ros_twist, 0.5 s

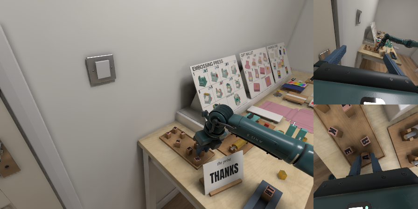R 542 -269 40, 23 5 -97, 24 -97 0, 28. L 346 310 304, 65 -75 -9, -76 -65 -2, 110. Base. Camera 119 -13 517, 86 -13 -49, -15 -99 0

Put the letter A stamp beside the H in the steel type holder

right_twist: {linear: {x: 0.000, y: 0.000, z: -0.005}, angular: {x: 0.00, y: 0.00, z: 0.00}}
right_gripper: {position: 0.012}
left_twist: {linear: {x: 0.000, y: 0.000, z: 0.000}, angular: {x: 0.00, y: 0.00, z: 0.00}}
left_gripper: {position: 0.110}
cmd_vel: {linear: {x: 0.000, y: 0.000}, angular: {z: 0.000}}
